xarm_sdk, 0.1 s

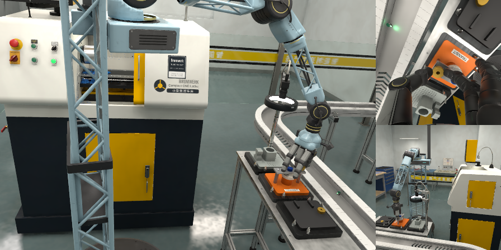R 813 -91 110, 1 0 -100, -95 -31 -1, 24, tips 0 -25 176, 30 95 176, 0 22 177, -30 94 176. Base. Camera -124 -1000 799, 34 84 -42, 94 -33 9
arm.set_servo_cartesian([812.8, -90.8, 110.2, -179.3, 0.0, -71.8])
arm.set_gripper_position(132)
arm.move_thumb(0.0, -25.3, 175.6)
arm.move_index(30.3, 94.5, 176.4)
arm.move_middle(0.0, 21.6, 177.3)
arm.move_ring(-30.3, 94.5, 176.1)
base.move(0.0, 0.0, 0.0)

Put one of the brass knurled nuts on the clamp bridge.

arm.set_servo_cartesian([812.1, -92.5, 107.5, -179.7, -0.1, -71.2])
arm.set_gripper_position(50)
arm.move_thumb(0.0, -21.3, 174.6)
arm.move_index(30.3, 95.4, 176.4)
arm.move_middle(0.0, 16.7, 176.3)
arm.move_ring(-30.3, 94.7, 176.1)
